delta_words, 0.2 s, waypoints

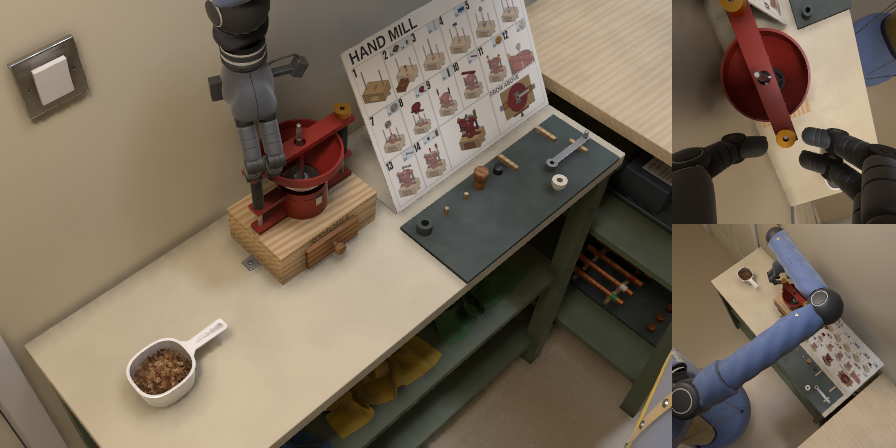R -116 854 825, 0 100 0, 32 0 -95, 36, tips 0 -30 159, 15 29 160, -15 29 160. Base. Camera 1095, 0 78 63, 100 0 0

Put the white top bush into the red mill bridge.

R right 2 up 1 close 1t500500500i500499500 B500500500
